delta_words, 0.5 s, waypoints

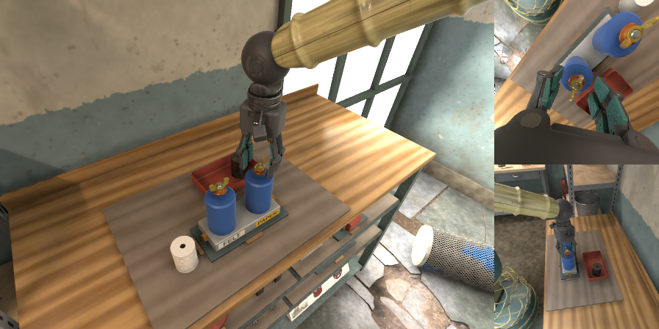R 35 397 469, 0 100 0, -91 0 42, 56. Camera 593, 1 65 76, 100 -1 0

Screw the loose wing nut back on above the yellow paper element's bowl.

R right 1 down 1 away 1 ccw 68
